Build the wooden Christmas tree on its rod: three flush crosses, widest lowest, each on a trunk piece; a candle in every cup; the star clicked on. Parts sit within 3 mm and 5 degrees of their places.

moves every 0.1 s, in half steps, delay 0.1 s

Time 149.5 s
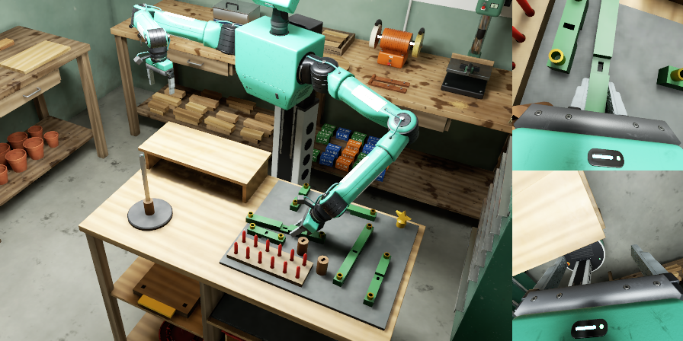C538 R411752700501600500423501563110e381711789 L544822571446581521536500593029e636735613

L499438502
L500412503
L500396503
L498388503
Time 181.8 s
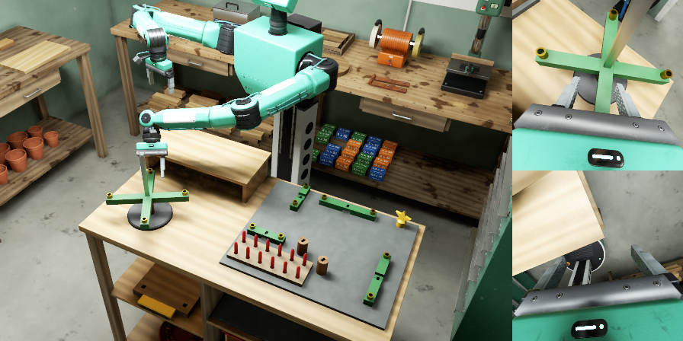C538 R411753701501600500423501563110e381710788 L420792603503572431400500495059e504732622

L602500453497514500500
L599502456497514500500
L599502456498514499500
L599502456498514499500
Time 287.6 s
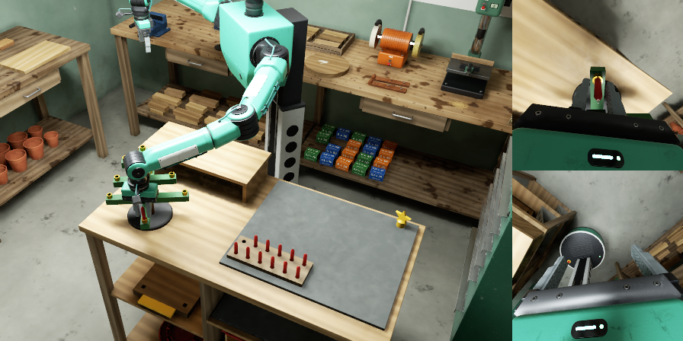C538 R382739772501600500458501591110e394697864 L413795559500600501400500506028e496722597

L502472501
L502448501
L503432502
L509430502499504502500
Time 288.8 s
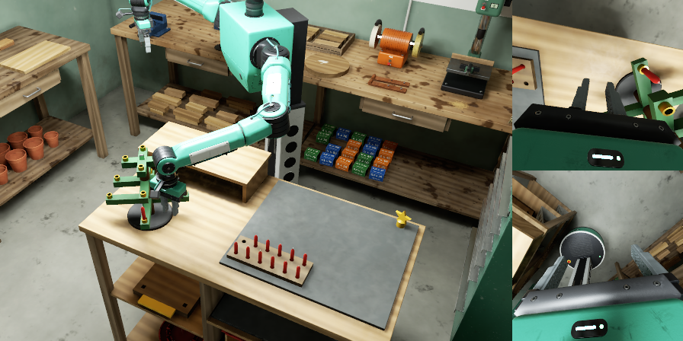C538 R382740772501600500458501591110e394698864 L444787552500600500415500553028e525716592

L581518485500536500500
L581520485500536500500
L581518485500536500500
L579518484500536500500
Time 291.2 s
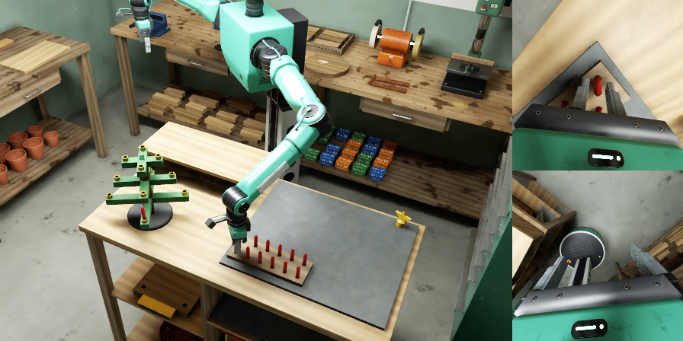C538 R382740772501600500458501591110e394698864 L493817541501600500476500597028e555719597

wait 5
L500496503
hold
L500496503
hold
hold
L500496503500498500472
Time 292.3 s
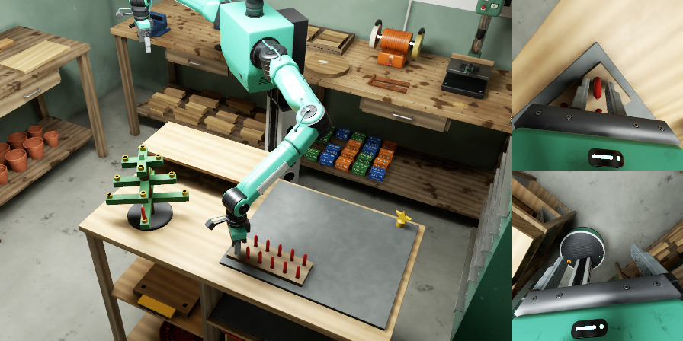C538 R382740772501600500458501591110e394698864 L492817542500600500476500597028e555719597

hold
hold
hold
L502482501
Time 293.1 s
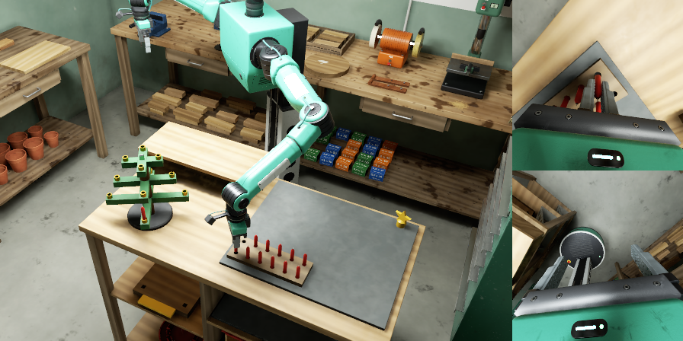C538 R382740772501600500458501591110e394698864 L492803542500600500475500597011e560717598

L481394511
L463402517
L444412525
L428426532500502500500
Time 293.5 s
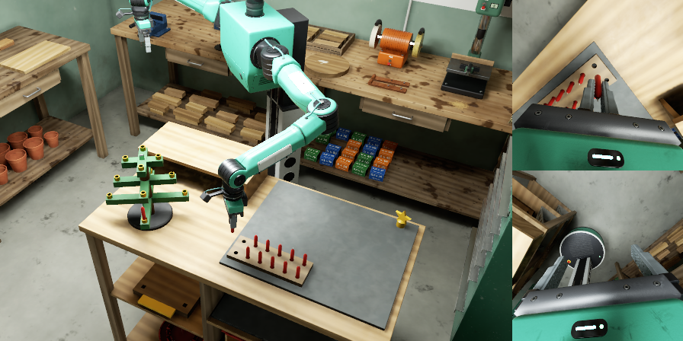C538 R382739772501600500459501591110e394698864 L485782545500600500475500597011e560715598

L419440537e451494481
Re498502499 L413448541e440490482
L409452540
L409452540
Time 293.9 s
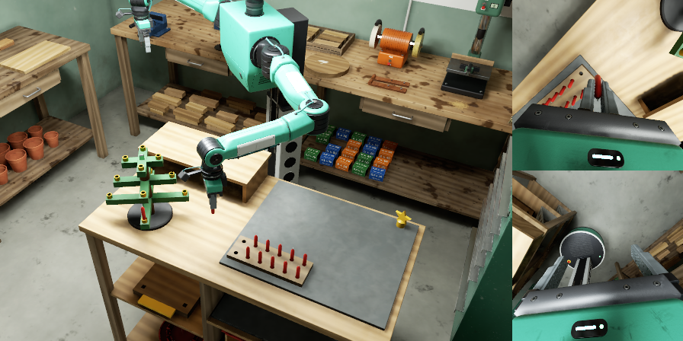C538 R382740772501600500458501591110e394698864 L468771551500600500476500597011e549714595

L409454543
L411454541
L409454540
L409454540502500501500
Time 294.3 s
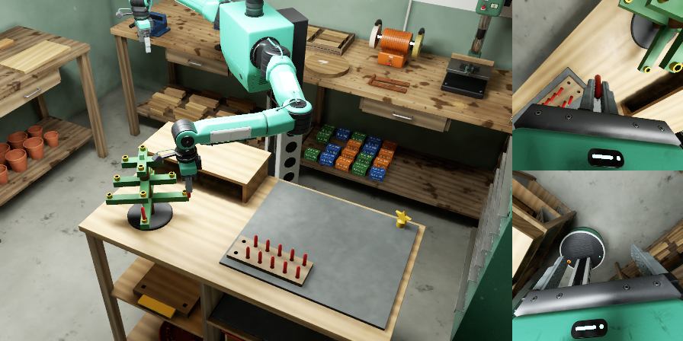C538 R382740772501600500458501591110e394698864 L448761560500600500476500597011e533712592

L409454540
L409452540e412474504
L411452541e407470507
L411452541e406478512
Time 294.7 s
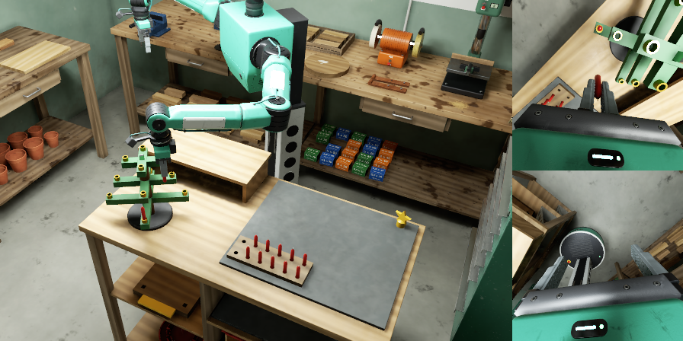C538 R382740772501600500458501591110e394698864 L425751569500600501476499597011e515707593

L411454541
L409456540
L409454540
L409458540
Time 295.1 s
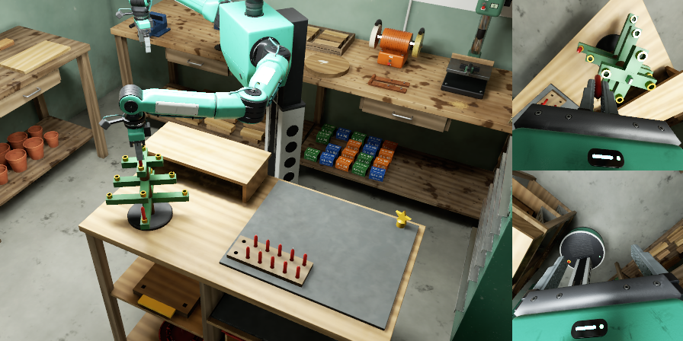C538 R382740772501600500458501591110e394698864 L408742576500600501476499597011e495703598

L408466542
L409486540
L412512540
L427542534
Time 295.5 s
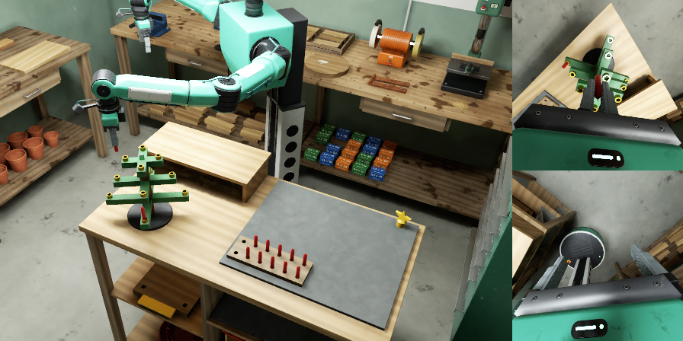C538 R382740772501600500458501591110e394698864 L384738586500600501476499597011e474700608

L447570524
L469588513
L485596506
L496596502
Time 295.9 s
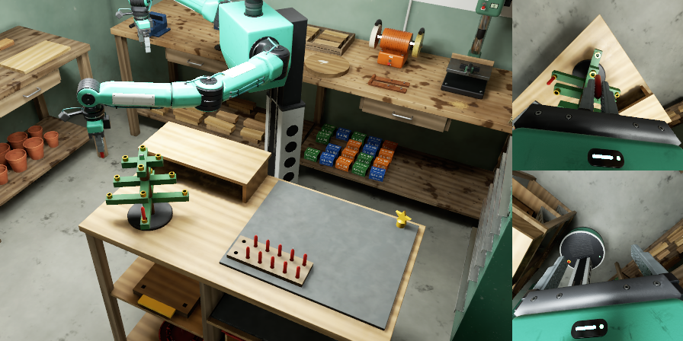C538 R382740772501600500458501591110e394698864 L376756589500600501476500597011e466708612

L502596501
L503596502
L503594502
L502582501
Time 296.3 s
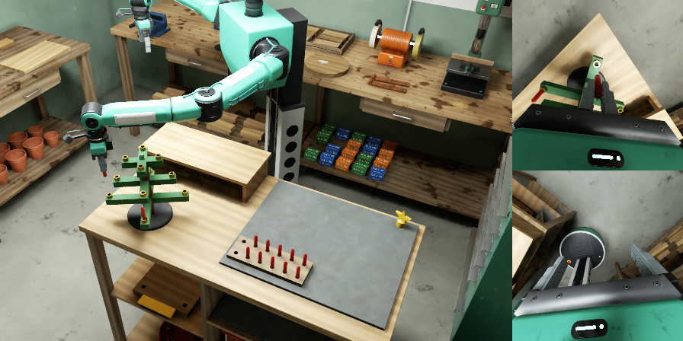C538 R382740772501600500458501591110e394698864 L375778590500600501476499597011e466718612

L503566500
L504542501
L504516501
hold
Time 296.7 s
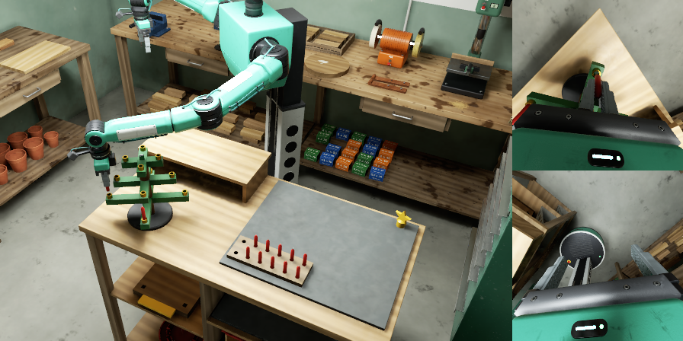C538 R382740772501600500458501591110e394698864 L375788590500600501476499597011e466723612

hold
hold
hold
L504498501
hold
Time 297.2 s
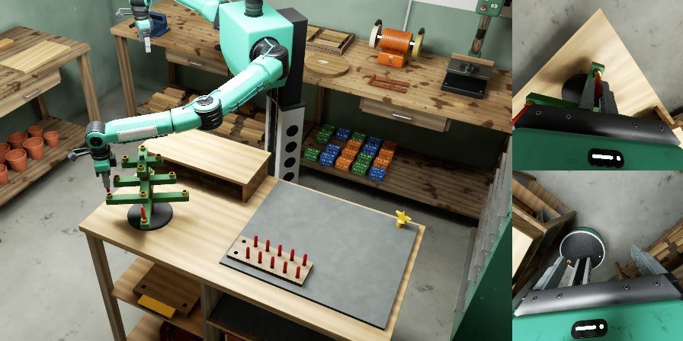C538 R382740772501600500458501591110e394698864 L375788590500600500476500597011e466723612

hold
hold
L504506501
L506514499
L506518499
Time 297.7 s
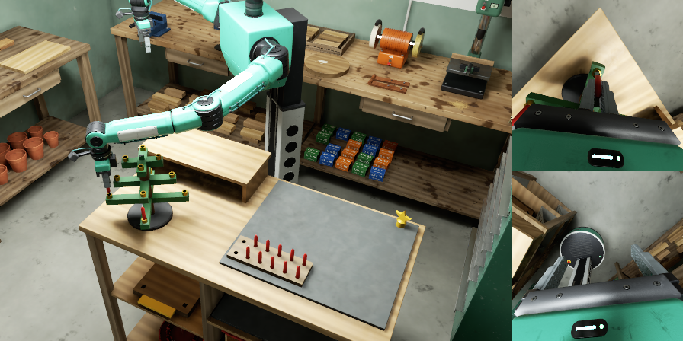C538 R382740772501600500458501591110e394698864 L376789589500600500476500597011e466724612

L503520500
L503522502
L504522501
L504512501
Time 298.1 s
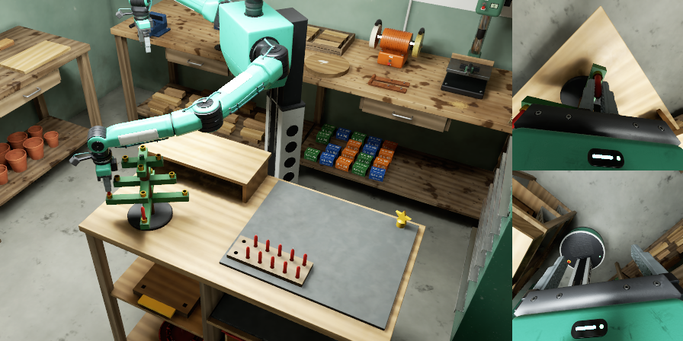C538 R382740772501600500458501591110e394698864 L376794589500600500476499597011e466726613

hold
hold
hold
L504500501498498499517
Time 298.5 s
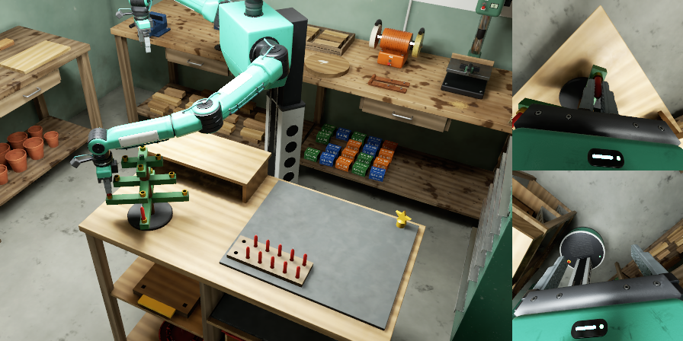C538 R382740772501600500458501591110e394698864 L376795589499600500476500597011e466726613

hold
hold
L503496500
L503482500
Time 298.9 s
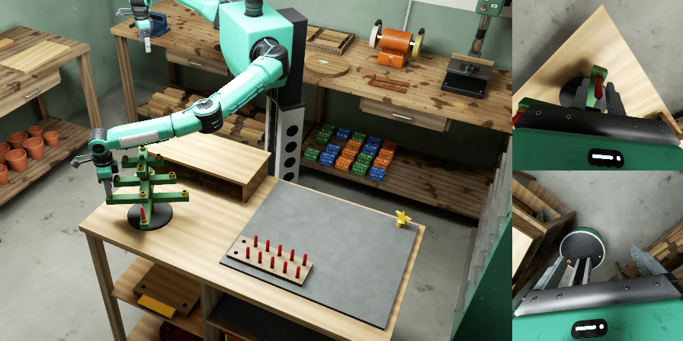C538 R382740772501600500458501591110e394698864 L376795589500600500475500597028e466726613

L502458501
L503436502
L503420502
L503408500
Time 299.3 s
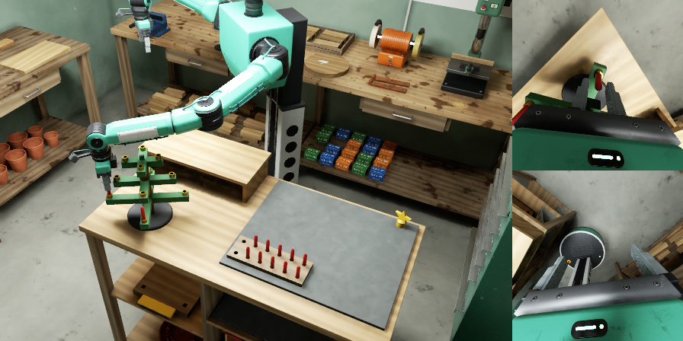C538 R382740772501600500458501591110e394698864 L376783589500600499475500597028e467721611

L503398502
L504394501501502498500
L507392501
L521398496500506500500
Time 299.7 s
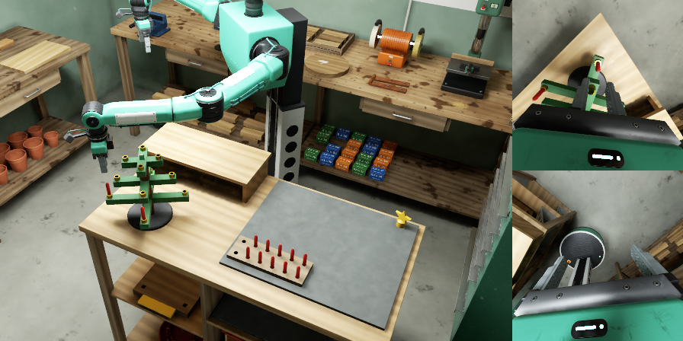C538 R382740772501600500458501591110e394698864 L376763589500600500476500597028e467710611

L542408490500514500500e530454485
L566432481500520500500
L588464476500528500500
L601498470500532500500
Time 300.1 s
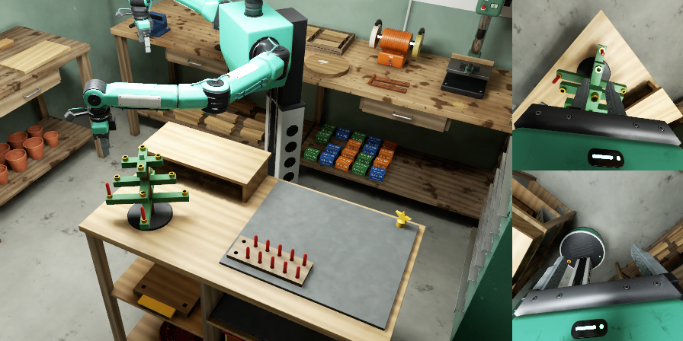C538 R382740772501600499458501591110e394698864 L386746586500600499487501599028e480703604

L602520469503534500500
L601534470503534500500
L598538473500532500500
L600536475500532500500
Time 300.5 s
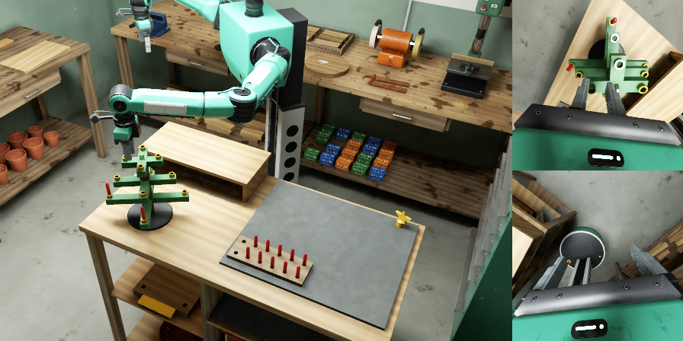C538 R382740772501600500458501591110e394698864 L411752579500600500516500599028e502708595

L600534475501534498500
L599536472501534498500
L599536472500532500500
L598534473500532500500
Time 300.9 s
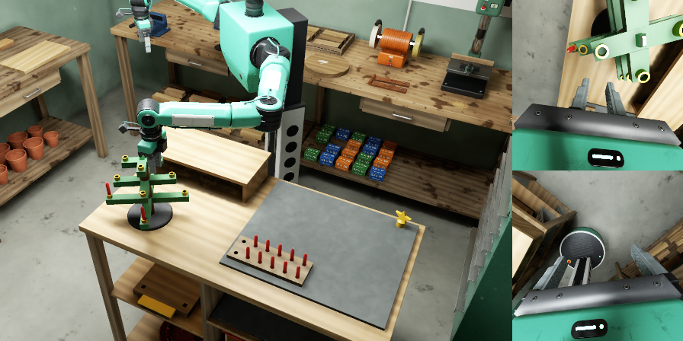C538 R382740772501600500458501591110e394698864 L432760573500600500540500592028e523712592

L598534473500532500500
L598534473500532500500
L598534473500532500500
L598534473500532500500
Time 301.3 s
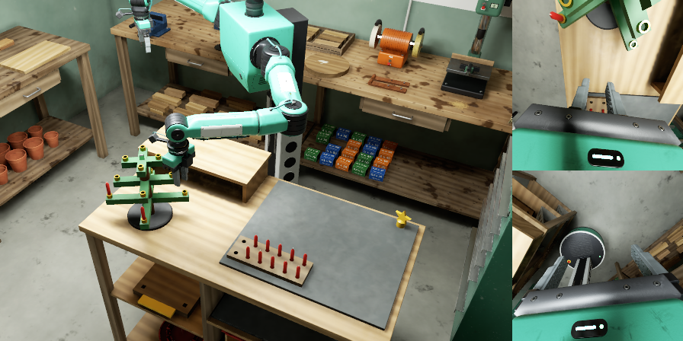C538 R382740772501600500458501591110e394698864 L451767567500600500559500581028e543714594

L598536473500532500500
L598534473498532499500
L598534473498534499500
L597534475500534500500
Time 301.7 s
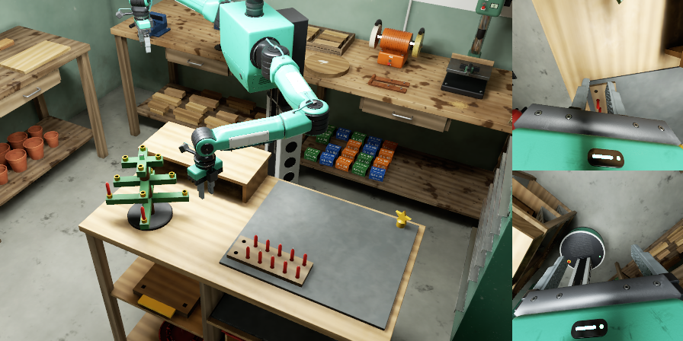C538 R382740772501600500458501591110e394698864 L472775561500600500577500564028e560715598

L598534473500532500500
L598534473500532500500
L598534473500532500500e551500526
Re497504498 L591538476498530499500e542502524
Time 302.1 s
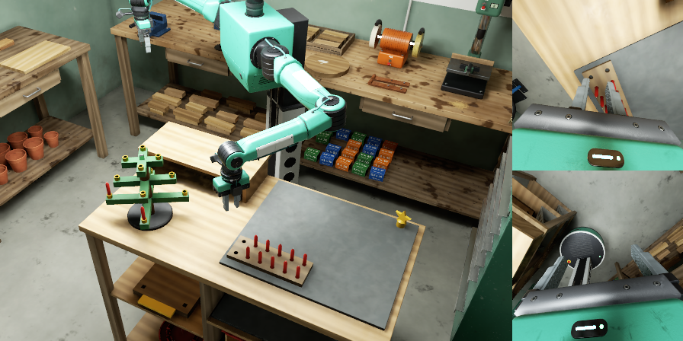C538 R382740772501600500458501591110e394698864 L493784555500600500590500543028e573714604

L582544478498528499500e533502519
L561552485500520500500
L536560493500512500500
L514558498
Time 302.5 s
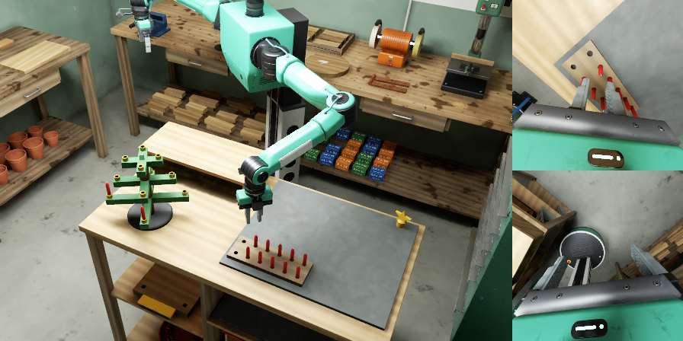C538 R382739772501600500458501591110e394699864 L509796550500600500597500525028e578714607

L502552501
L502536501
hold
hold
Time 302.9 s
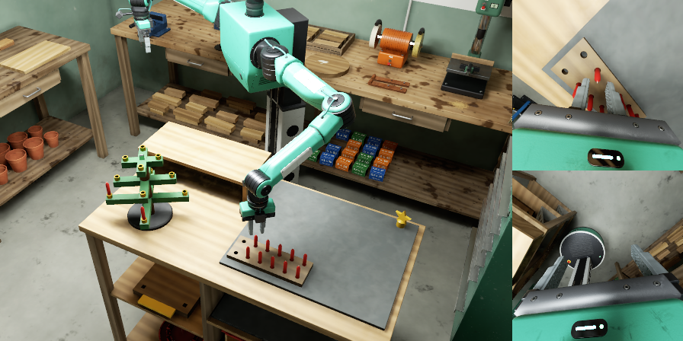C538 R382740772501600500458501591110e394699864 L510805550500600500597500525028e575714605

hold
hold
L500498503
hold
L498498503
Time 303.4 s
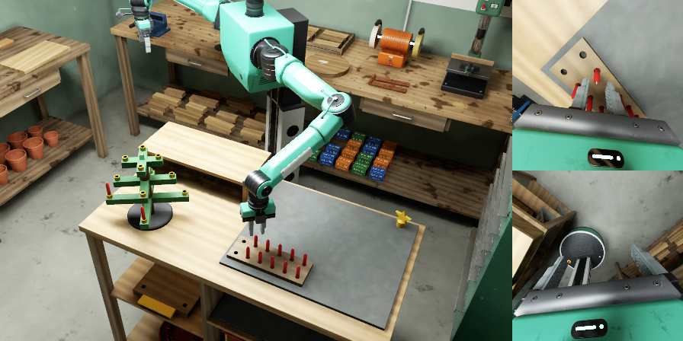C538 R382740772501600500458501591110e394698864 L510805550500600500597500525028e576714605

L498498503
hold
hold
L502516504
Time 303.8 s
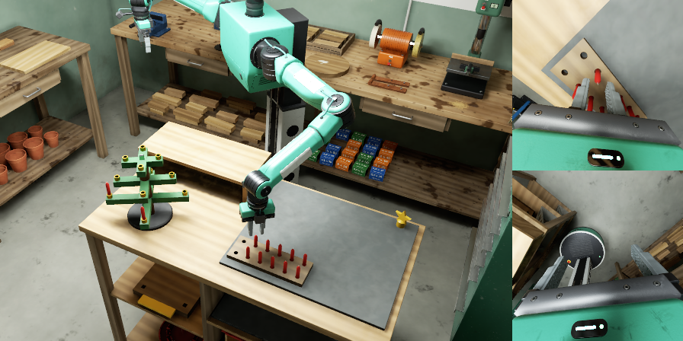C538 R382740772501600500458501591110e394699864 L509805550500600500597500525028e575714605

L503534502
L502542501
L502540501
L502532501
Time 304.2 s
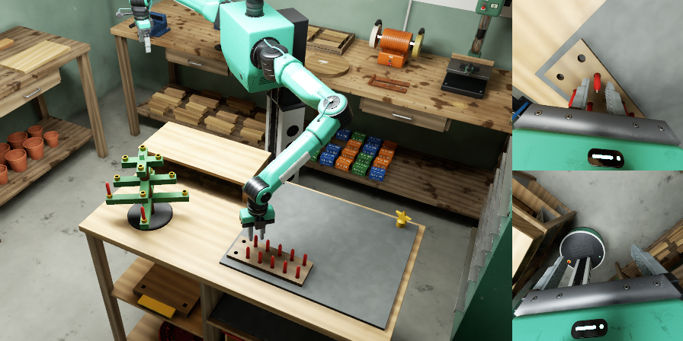C538 R382740772501600500458501591110e394699864 L509814550500600500597500525028e572715603

L503522502
L500510503
hold
hold
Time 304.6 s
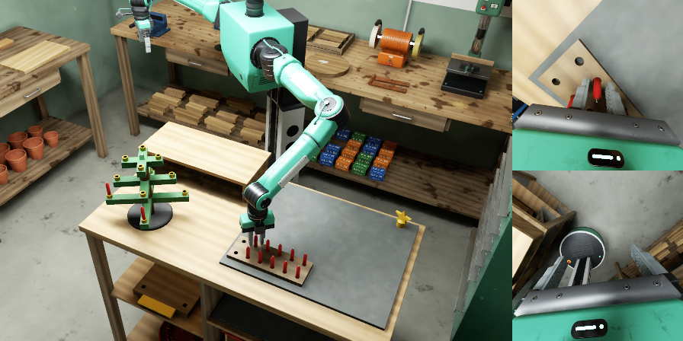C538 R382740772501600500458501591110e394699864 L509817550500600500597500525028e570715603

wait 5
L502496504500500500472
hold
hold
L502498501
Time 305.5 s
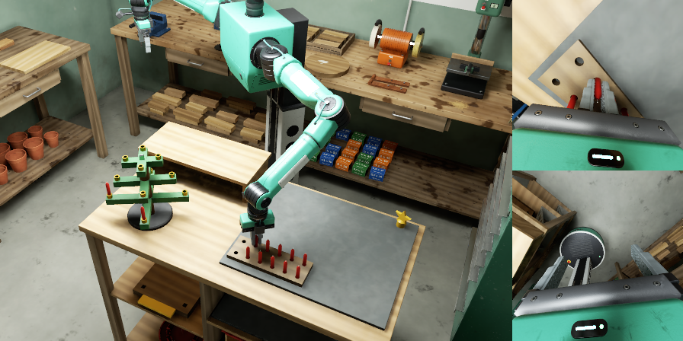C538 R382740772501600500458501591110e394698864 L510817550500600500597500525011e570715603

L502484501
L500458503
L498434503
L494422508
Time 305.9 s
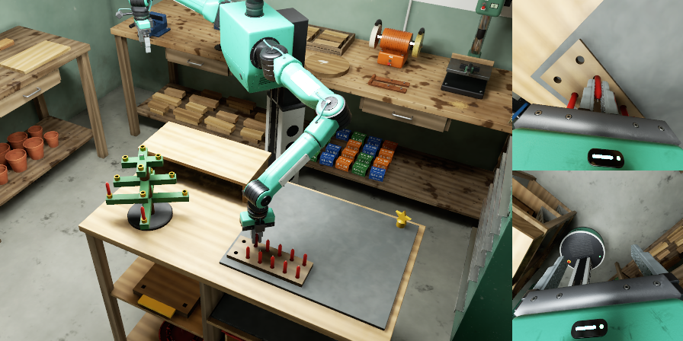C538 R382740772501600500458501591110e394699864 L509809550500600500597500525011e574714604

L478424521
L456432536e506504502
L437446550e492506494
L424458560e476504486
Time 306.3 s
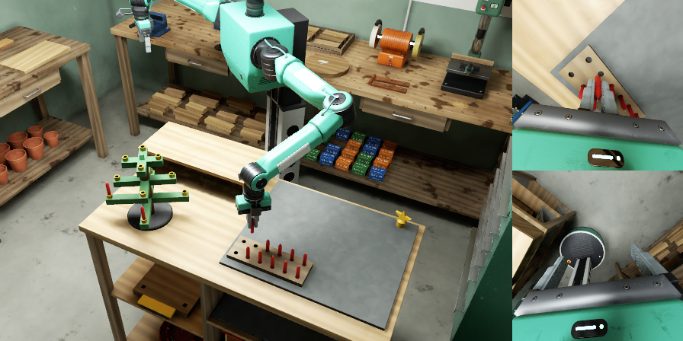C538 R382740772501600500458501591110e394699864 L501795557500600500597500525011e576714605

L419464563e468502482
L419468563e462504480
L420468564e456506478
L420466564
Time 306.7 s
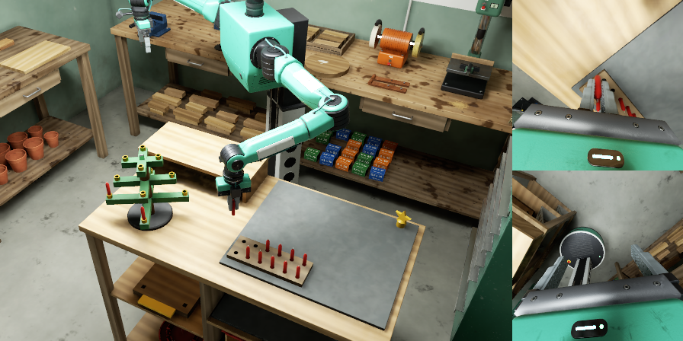C538 R382740772501600500458501591110e394698864 L485789568500600500597500525011e568715602

L419466563
L419468563
L419468566
L419466566
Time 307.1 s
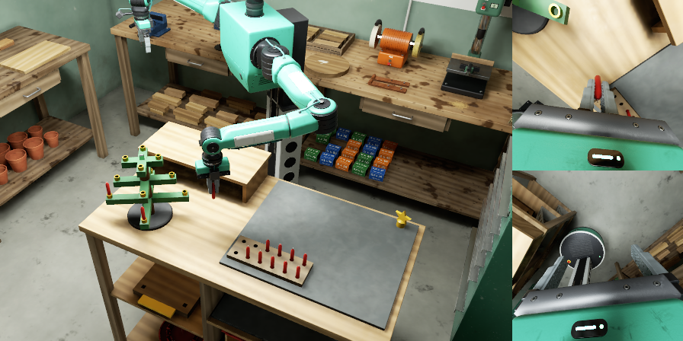C538 R382740772501600500458501591110e394699864 L464781583500600500597500525011e556716597

L420466564e422494479
L419466563e417490479
L419468563e416492484
L420468564e412496488
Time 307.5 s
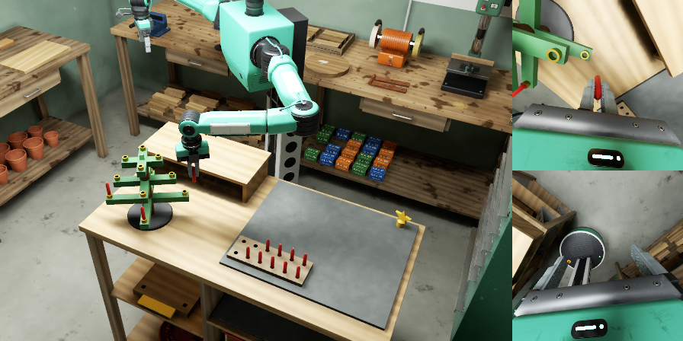C538 R382740772501600500458501591110e394698864 L446775597500600500597500525011e539714593

L419466563e410494494
L420468562e404488498
L422468563
L420466564
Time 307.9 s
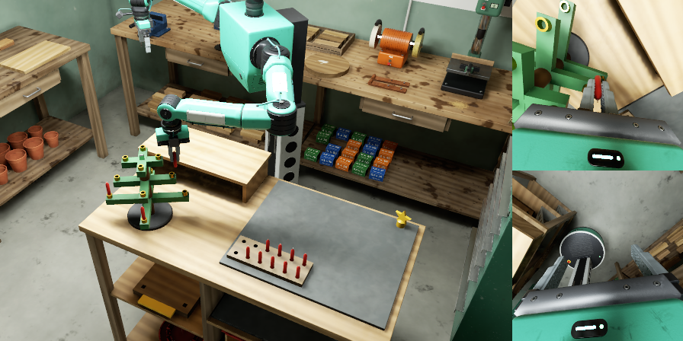C538 R382740772501600500458501591110e394698864 L428768610500600500597500525011e520712592

L419470563
L419480563
L429508556
L447546544
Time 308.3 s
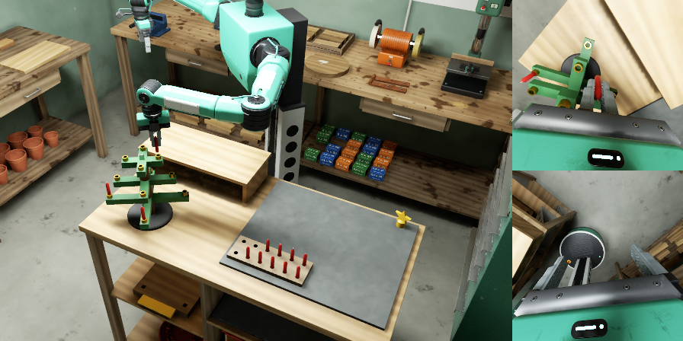C538 R382740772501600500458501591110e394698864 L412764622500600500597500525011e500711596

L469574526502500501500
L490588510e479530507
L502584501
L503566500
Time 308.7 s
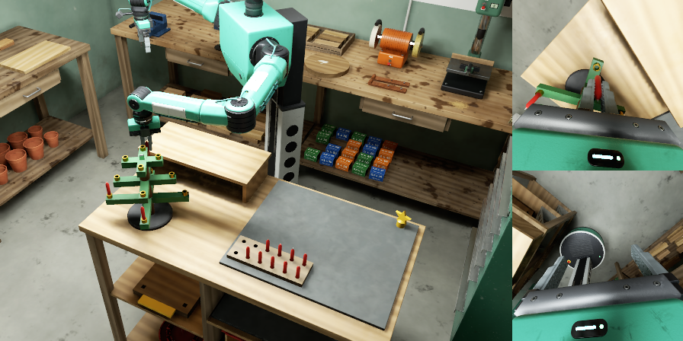C538 R382740772501600500458501591110e394698864 L406782627500600500597500525011e494717597

L503542500
L502516501
hold
hold
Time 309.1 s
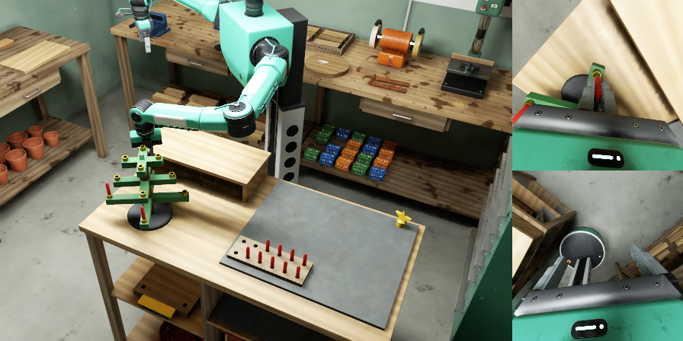C538 R382740772501600500458501591110e394698864 L406788627500600500597500525011e494720597

hold
hold
L503498500
L504498498
hold
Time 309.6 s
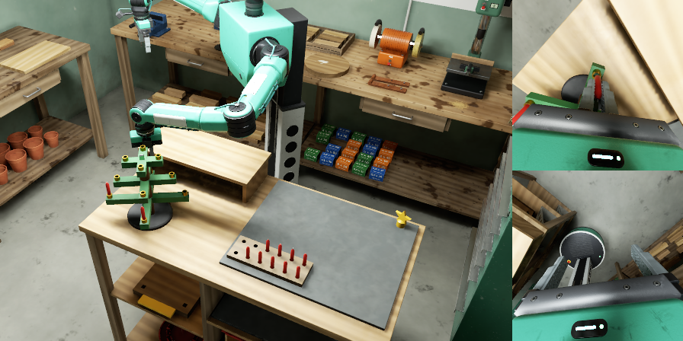C538 R382740772501600500458501591110e394698864 L406788626500600500597500525011e494720597

hold
hold
L500506500
L500514497
L500520497
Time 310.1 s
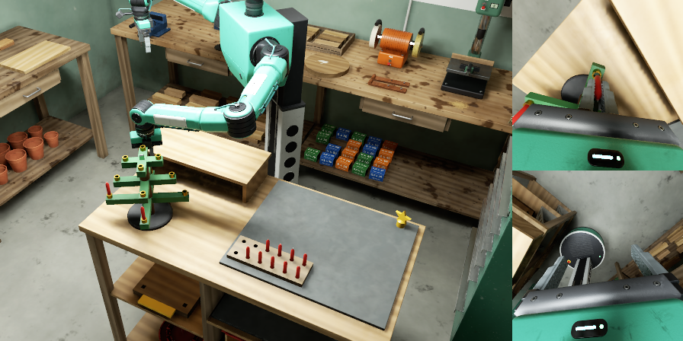C538 R382740772501600500458501591110e394698864 L406790626500600500597500525011e494720597

L501520498
L503522500
L503520500
hold
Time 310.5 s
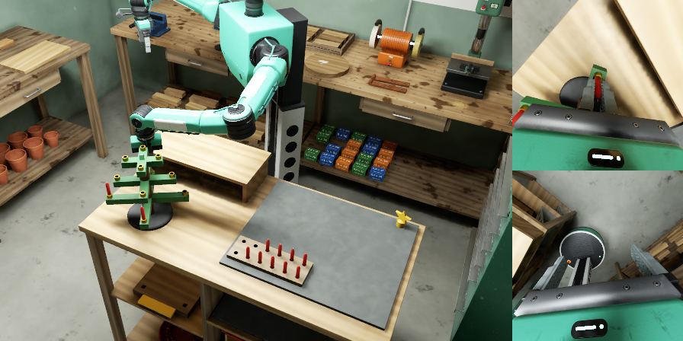C538 R382740772501600500458501591110e394698864 L406795626500600500597500525011e493723598

L503502500
hold
hold
L502500501498500499517
hold
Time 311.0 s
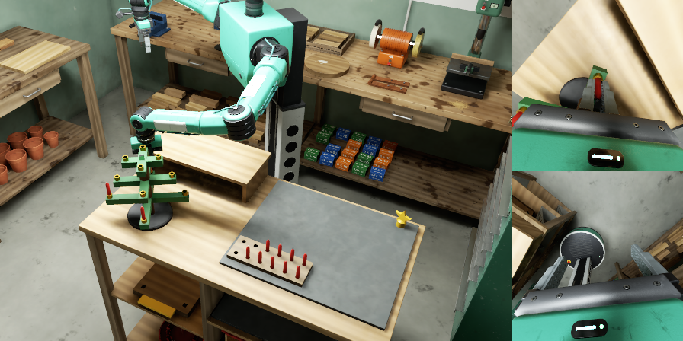C538 R382740772501600500458501591110e394698864 L406795626500600500597500525012e493723598

hold
hold
L503484500
L503460500
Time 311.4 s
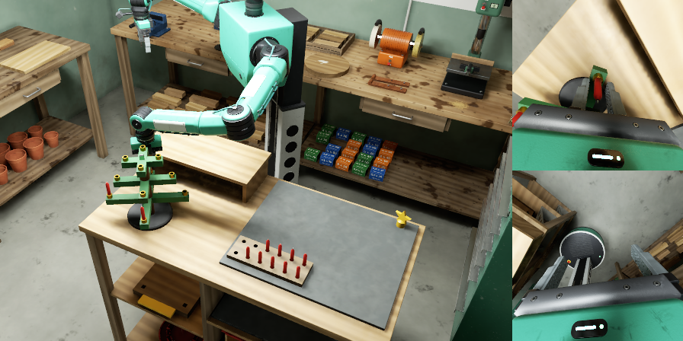C538 R382740772501600500458501591110e394698864 L406793626500600500597500525028e493722598

L502436501
L502420501
L502408501
Re498498496 L502400501e498458499
